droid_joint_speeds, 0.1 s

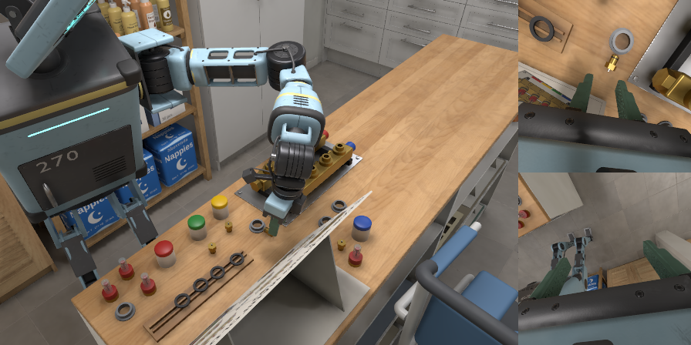R joints 40 132 6 116 -42 92 -157, 307 -394 345, 0 0 -100, 0 -100 0, 110. L joints 120 52 -105 95 -77 84 -113, 492 300 59, -16 -7 -98, -44 90 0, 35. Torso joints 439. Base. Camera 989 -93 763, -62 43 -65, 59 80 -3

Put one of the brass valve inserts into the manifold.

[-0.01, 0.00, 0.00, 0.00, 0.00, 0.00, 0.00, 0.00, -0.14, -0.18, 0.02, -0.38, 0.27, 0.27, -0.62, 0.68, 0.000, 0.000, 0.000, 0.00]
